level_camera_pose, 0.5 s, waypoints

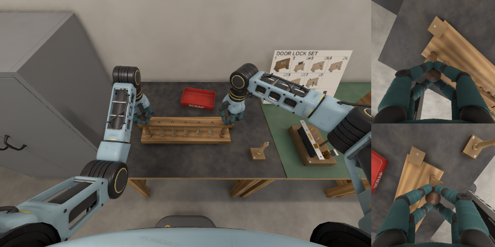R 186 542 401, 0 100 0, 44 -1 -90, 3, tips 19 -9 130, 19 10 131, -19 6 130, -19 -6 130. L -184 542 402, 0 100 0, 81 0 59, 0, tips 20 7 129, 19 -7 130, -19 -7 130, -19 8 130. Base. Head 0 55. Camera 730, 0 82 57, 100 0 0
R546636350500600500544499410003t500500500i500500500m500500500r500500500 L454635350500600500581500559000t500500500i500500500m500500500r500500500 B500500500 E500500

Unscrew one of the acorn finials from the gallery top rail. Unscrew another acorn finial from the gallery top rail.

R547635350500600499530499405010t500495500i500505500m500505500r500496500 L454635350500600500588500547015t499509502i500490500m500491501r500508500 E501499
